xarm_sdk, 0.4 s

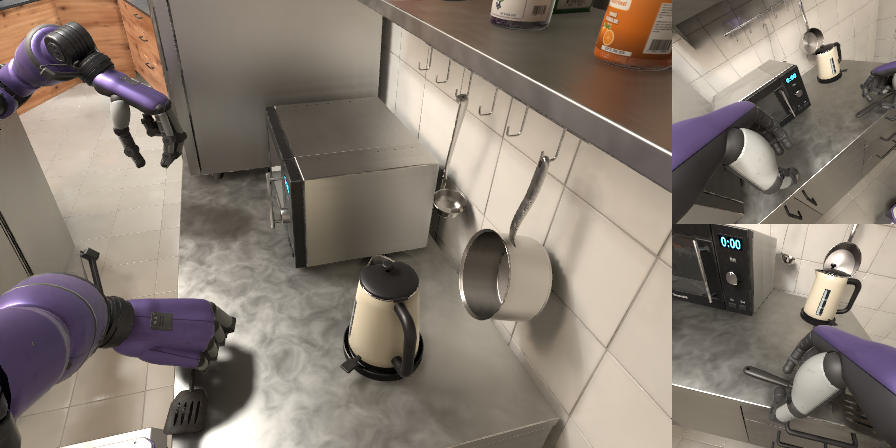R 595 -13 18, 6 42 -91, 99 -14 0, 20, tips 29 50 196, 29 115 198, 11 76 130, -17 70 116, -38 68 104. L 518 451 250, 0 -18 -98, -98 21 -4, 46, tips 26 -46 218, 41 -118 220, 11 -118 220, -17 -71 116, -37 -68 104. Camera 728 -747 829, 20 78 -59, 97 -25 0
right.set_servo_cartesian([594.6, -12.9, 18.1, -179.9, -25.1, 82.1])
right.set_gripper_position(100)
right.move_thumb(29.0, 49.6, 195.7)
right.move_index(29.1, 115.2, 198.1)
right.move_middle(10.9, 75.9, 130.1)
right.move_ring(-17.3, 70.2, 115.8)
right.move_little(-37.6, 68.0, 104.5)
left.set_servo_cartesian([518.3, 451.2, 250.1, -177.9, -9.9, -102.4])
left.set_gripper_position(232)
left.move_thumb(26.5, -46.0, 218.0)
left.move_index(41.1, -117.9, 219.8)
left.move_middle(11.1, -118.0, 219.6)
left.move_ring(-17.2, -70.5, 115.6)
left.move_little(-37.2, -68.2, 104.3)

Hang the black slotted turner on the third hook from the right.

right.set_servo_cartesian([595.4, -13.0, 9.7, -180.0, -25.1, 82.0])
right.set_gripper_position(98)
right.move_thumb(28.9, 49.9, 195.7)
right.move_index(28.7, 114.2, 197.7)
right.move_middle(10.8, 76.2, 130.4)
right.move_ring(-17.4, 70.9, 116.6)
right.move_little(-37.3, 68.0, 104.2)
left.set_servo_cartesian([518.1, 451.0, 250.2, -178.0, -10.0, -102.4])
left.set_gripper_position(230)
left.move_thumb(26.6, -46.1, 218.1)
left.move_ring(-17.3, -70.9, 115.0)
left.move_little(-36.8, -68.1, 104.5)
